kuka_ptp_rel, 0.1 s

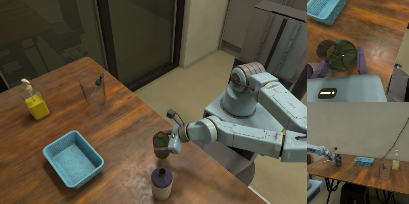R joints -61 79 -83 136 103 23 143, 477 -113 133, 35 -78 -52, -88 -46 11, 62. Torso joints 471. Base. Camera 902 240 863, -51 -48 -71, -69 73 0

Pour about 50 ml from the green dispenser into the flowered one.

PTP_REL {A1 0.10, A2 -0.64, A3 -0.52, A4 -0.13, A5 -0.99, A6 1.34, A7 -3.99}
GRIP(52.2)
